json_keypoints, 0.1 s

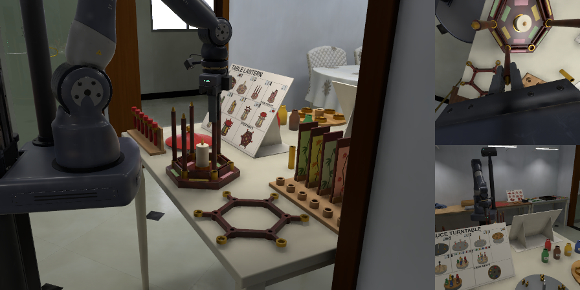R 379 118 207, 0 0 -100, 47 88 0, 13. Base. Camera 216 -892 483, 16 93 -33, 99 -16 1
{"arm": {"points": [378.7, 117.9, 326.7, 370.9, 103.1, 206.7, 386.6, 132.2, 206.6]}, "base": [0.0, 0.0, 0.000]}

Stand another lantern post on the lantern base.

{"arm": {"points": [377.8, 117.8, 324.3, 371.4, 105.8, 204.3, 384.2, 129.6, 204.3]}, "base": [0.2, -0.2, 0.000]}
